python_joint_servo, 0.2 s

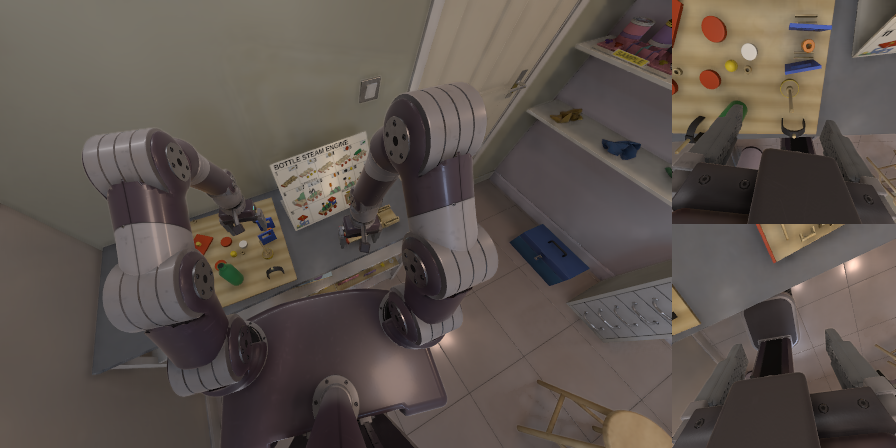R joints -9 14 17 132 0 16 9, 318 -146 218, 0 0 -100, 0 -100 0, 94. L joints 2 27 21 101 0 31 -2, 442 203 202, 0 0 -100, 0 -100 0, 94. Torso joints 817. Base. Camera 10 -13 858, 51 -10 -85, -19 -98 0
right.servo_j([-0.165, 0.246, 0.304, 2.307, -0.001, 0.286, 0.166])
right.gripper.move(0.094)
left.servo_j([0.036, 0.469, 0.373, 1.767, 0.000, 0.533, -0.036])
left.gripper.move(0.094)
torso.move(0.817)
base.move(0.000, 0.000, 0.000)

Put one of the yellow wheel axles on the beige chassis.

right.servo_j([-0.163, 0.217, 0.294, 2.313, 0.000, 0.319, 0.163])
left.servo_j([0.034, 0.451, 0.362, 1.776, 0.000, 0.554, -0.034])
torso.move(0.792)
